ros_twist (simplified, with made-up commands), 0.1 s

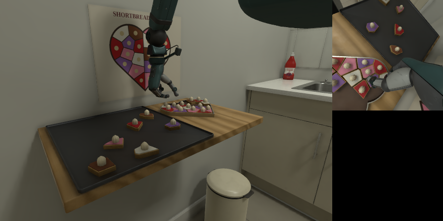R 567 -138 58, -4 -60 -80, 5 80 -60, 0, tips 58 27 118, 20 43 118, 5 40 64. Base. Camera 26 406 234, 68 -68 -30, -71 -71 -1

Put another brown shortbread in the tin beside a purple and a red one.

twist: {linear: {x: -0.005, y: 0.237, z: -0.001}, angular: {x: 0.00, y: 0.00, z: 0.26}}
gripper: {position: 0.000}
thumb: {thumb_x: 0.000, thumb_y: 0.000, thumb_z: 0.000}
index: {index_x: 0.000, index_y: 0.000, index_z: 0.000}
middle: {middle_x: 0.000, middle_y: 0.000, middle_z: 0.000}
cmd_vel: {linear: {x: 0.000, y: 0.000}, angular: {z: 0.00}}
